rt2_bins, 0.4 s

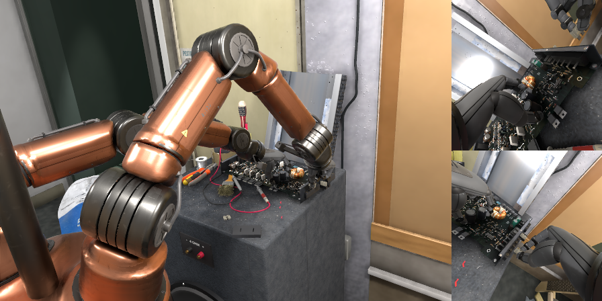R 557 -371 59, 13 26 -96, 91 -41 1, 0, tips 13 33 104, 14 46 105, 6 38 53, -8 36 47. L 638 -257 27, 16 -12 -98, -79 58 -20, 40, tips 13 -12 104, 19 -64 105, 6 -66 105, -8 -36 47. Camera -396 -509 579, 85 34 -39, 33 -94 -10

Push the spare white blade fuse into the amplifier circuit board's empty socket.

0 173 107 128 128 128 128 255 128 128 128 128 128 128 128 128 128 128 128 128 128 128 128 128 128 128 176 128 128 128 128 128 128 128 128 128 128 128 128
